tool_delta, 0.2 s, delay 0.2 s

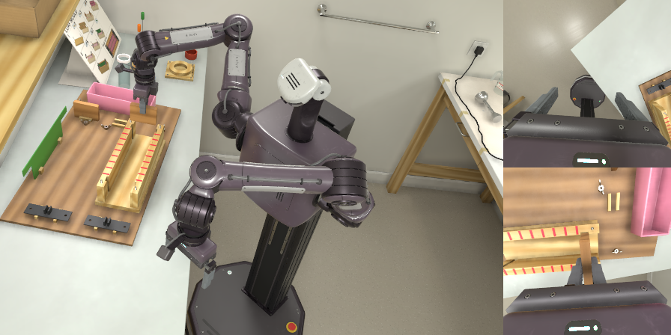R -201 1083 1351, 0 100 0, 11 0 99, 15. L 15 952 628, 0 100 0, -75 0 66, 110. Base. Camera 1280, 12 69 71, 99 -17 0

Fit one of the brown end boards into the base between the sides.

R497497519500499500485 L500502500500500500500 B500500500
